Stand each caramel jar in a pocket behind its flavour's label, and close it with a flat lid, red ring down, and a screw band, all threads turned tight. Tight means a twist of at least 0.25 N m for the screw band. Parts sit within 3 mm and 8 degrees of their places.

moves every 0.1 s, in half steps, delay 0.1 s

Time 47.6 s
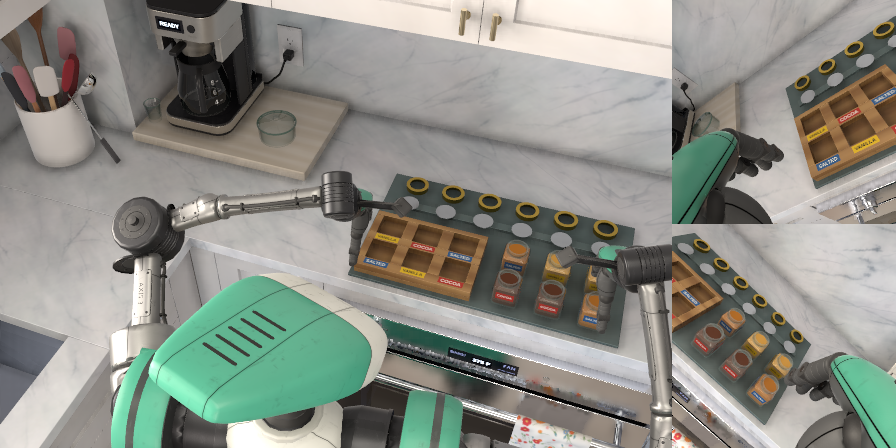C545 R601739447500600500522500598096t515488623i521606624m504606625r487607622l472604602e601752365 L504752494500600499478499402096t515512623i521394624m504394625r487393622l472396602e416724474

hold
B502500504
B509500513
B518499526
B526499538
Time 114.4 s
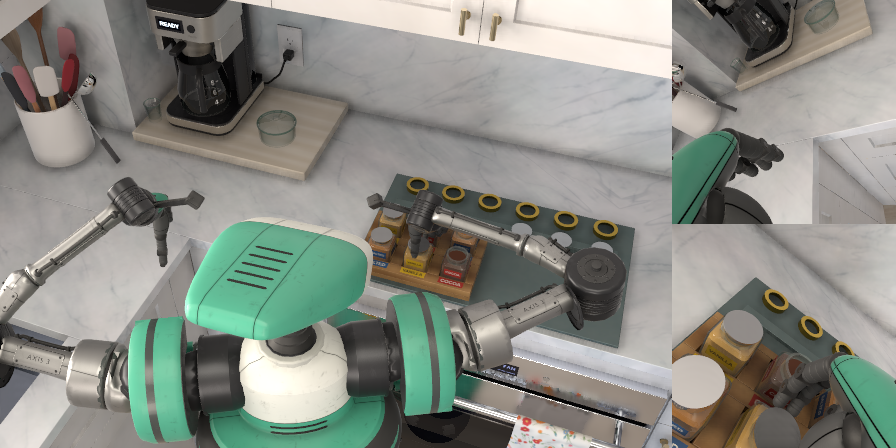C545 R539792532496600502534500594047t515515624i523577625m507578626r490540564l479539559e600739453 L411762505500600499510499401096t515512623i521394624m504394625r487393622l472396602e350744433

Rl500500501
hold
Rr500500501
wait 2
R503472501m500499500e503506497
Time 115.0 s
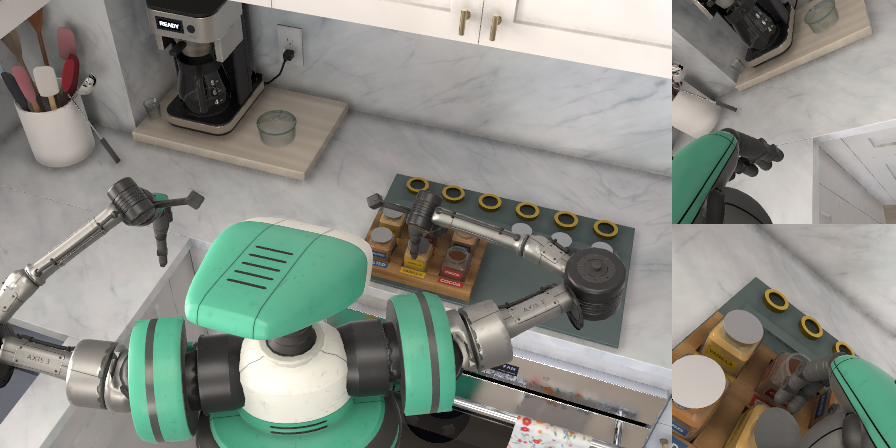C545 R539792532496600502534500594054t515513624i524581625m507582626r490540566l478539560e600739453 L411762505500600499510499401096t515512623i521394624m504394625r487393622l472396602e350744433

R513446506
R546442518
R577454532
R597478539499502498500
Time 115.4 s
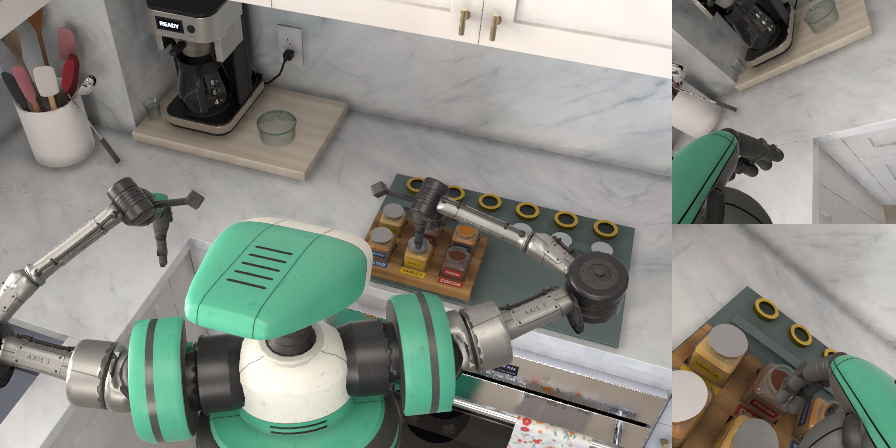C545 R545783534496600502534500594053t515513624i523581625m507581626r490540566l478539560e601743450 L411762505500600499510499400096t515512623i521394624m504394625r487393622l472396602e350744433

R604498540
R605510542500504496500
R605516542500504496500
R604522540499504496500
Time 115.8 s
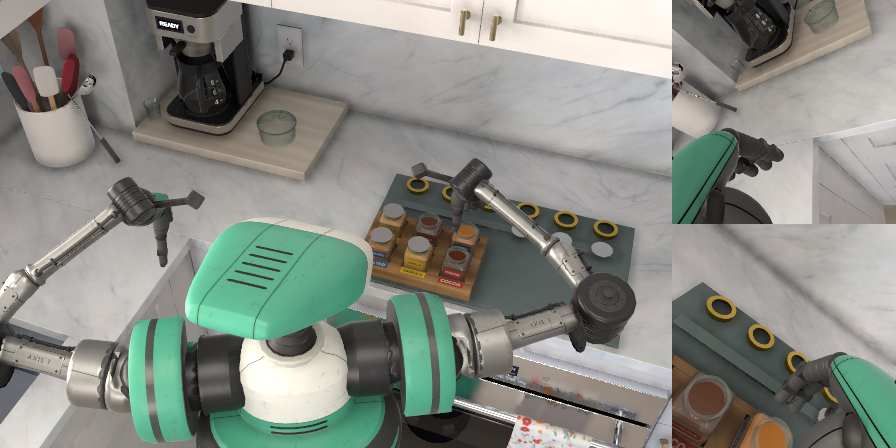C545 R563782542497600501535500594053t515513624i523581625m507581626r490540566l478539560e603748447 L411762505500600499510499401096t515512623i521394624m504394625r487393622l472396602e350744433

R604528538
R602536539501504497500
R596544537501504497500
R582550532
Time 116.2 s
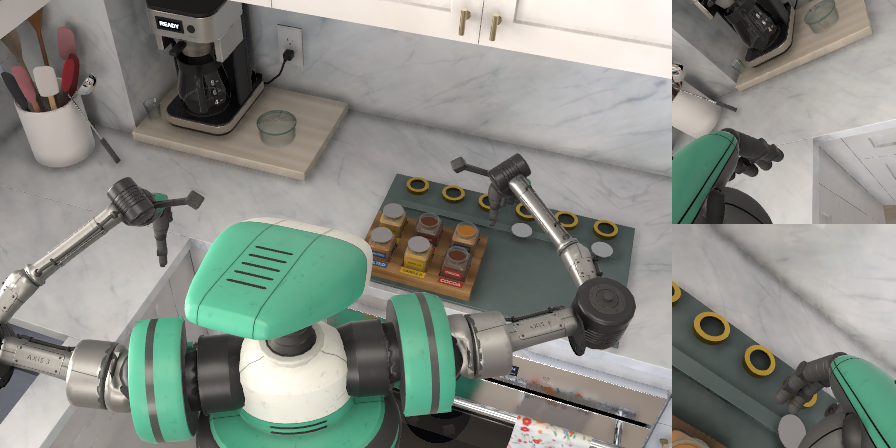C545 R585787551498600500537501593053t515513624i523581625m507581626r490540566l478539560e603749446 L411762505500600499510499401096t515512623i521394624m504394625r487393622l472396602e350744433

R564550526i500499500
R541548516501500497500
R520542507
R505524502
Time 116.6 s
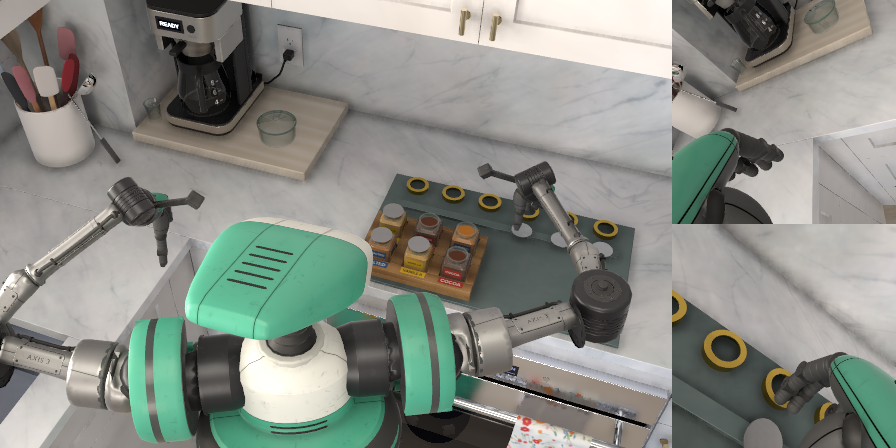C545 R599798556499600499538501593053t515513624i523580625m507581626r490540566l478539560e602747449 L411762505500600499510499401096t515512623i521394624m504394625r487393622l472396602e350744433

R500510500
hold
hold
hold
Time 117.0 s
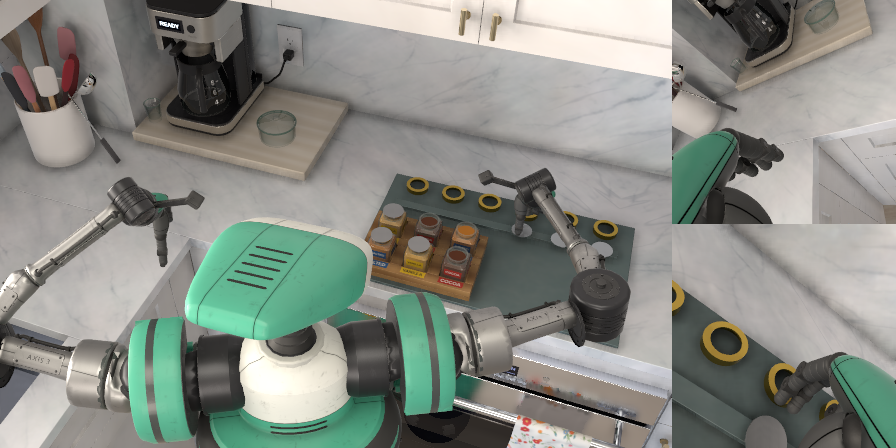C545 R600801557500600500538500593053t515513624i523580625m507581626r490540566l478539560e602747449 L411762505500600499510499401096t515512623i521394624m504394625r487393622l472396602e350744433

hold
R504514500
R509530501500502500500
R507534501
R503526501
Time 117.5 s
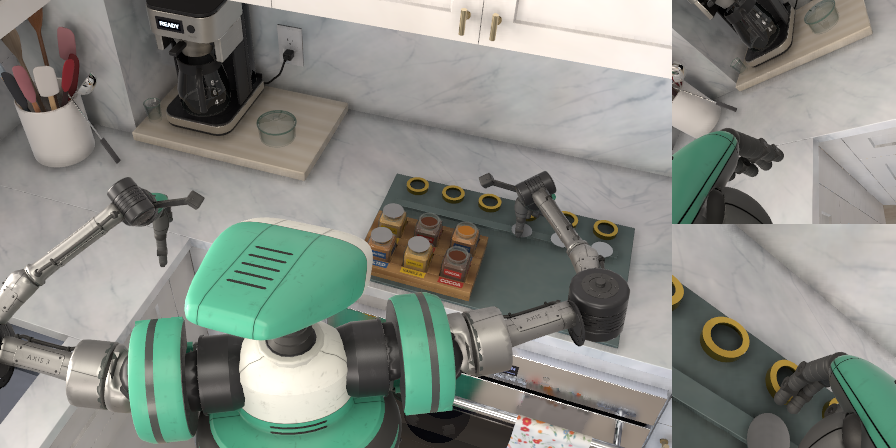C545 R601804557500600500538500592053t515513624i523580625m507581626r490540566l478539560e602747449 L411762505500600499510499401096t515512623i521394624m504394625r487393622l472396602e350744433

R500516500
R500506500
hold
R500500500
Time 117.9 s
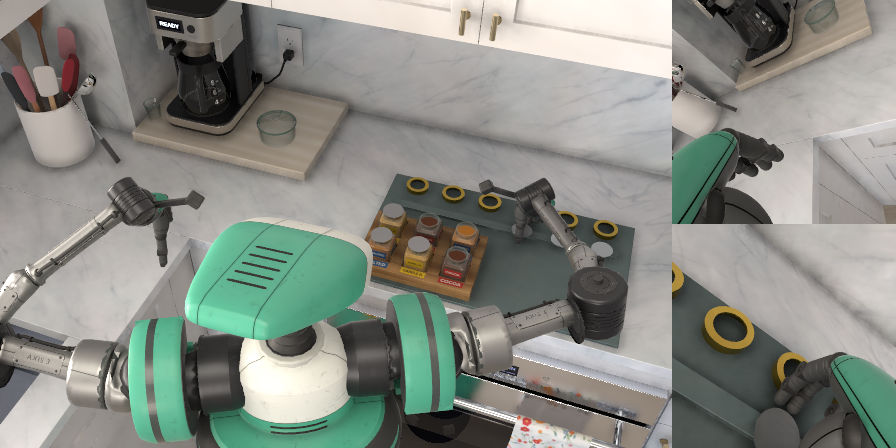C545 R601808557500600500539500592053t515513624i523580625m507581626r490540566l478539560e602747450 L411762505500600499510499401096t515512623i521394624m504394625r487393622l472396602e350744433

Rt500503500i500497500m500497500
Rt500505500i500495500m500494500
Rt500505500i500495500
Rt500504500i500495500m500494500
Rt499500500i500496500m500499500
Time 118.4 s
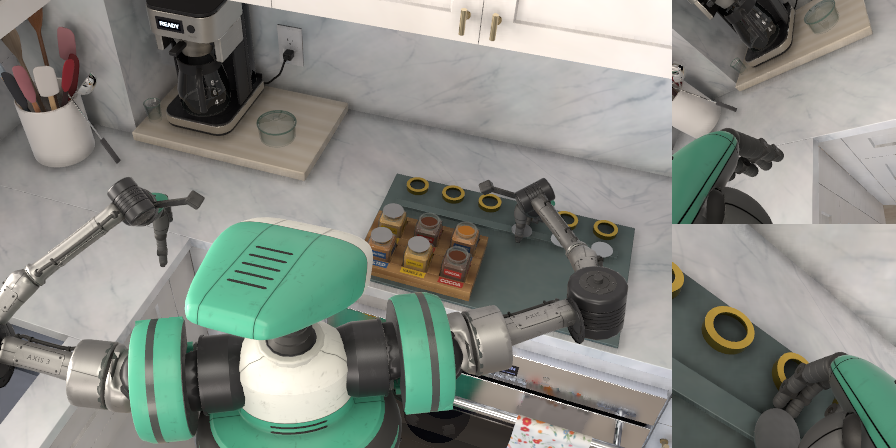C545 R601808557500600500539500592045t515516624i523576625m507576626r490540566l478539560e602747450 L411762505500600499510499401096t515512623i521394624m504394625r487393622l472396602e350744433

Ri500501500
R500494500t500501500r500500499l501500499
R496472500t501503500i500501500m500498499
R487444499i500499500
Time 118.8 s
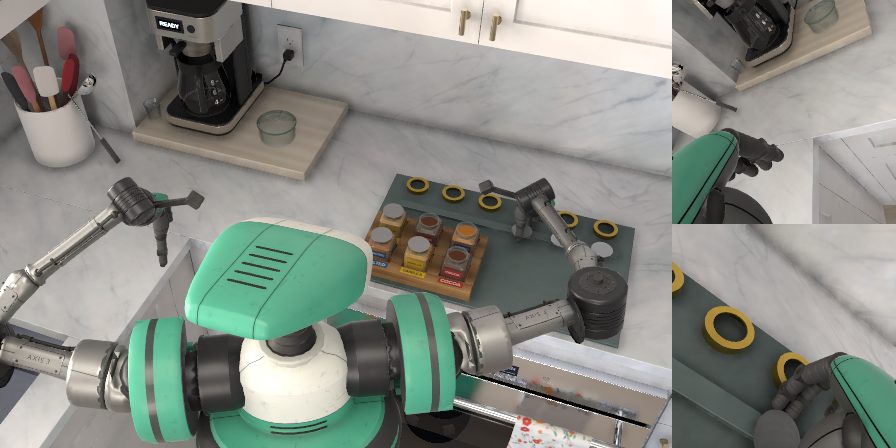C545 R601808557500600500539500592044t515516624i524575625m507575626r490540566l478539559e602747450 L411762505500600499510499401096t515512623i521394624m504394625r487393622l472396602e350744433

R464422497t500502500r500500499l500500499
R440416496
R420426493e499484507
R405442493e495482515
